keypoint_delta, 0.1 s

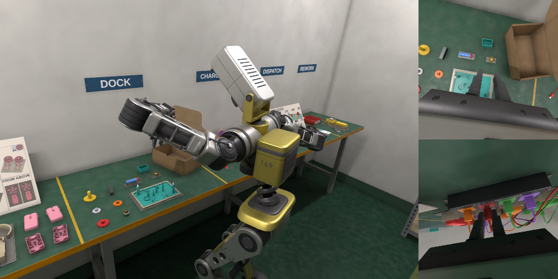R 256 665 1496, -48 63 62, -79 0 -61, 16. L -219 496 1064, -27 88 39, 82 0 58, 25. Base. Camera 1507, 2 40 92, 100 -5 0

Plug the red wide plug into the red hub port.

R500513501487502488513502508 L500500501500501500500501500 B500500500
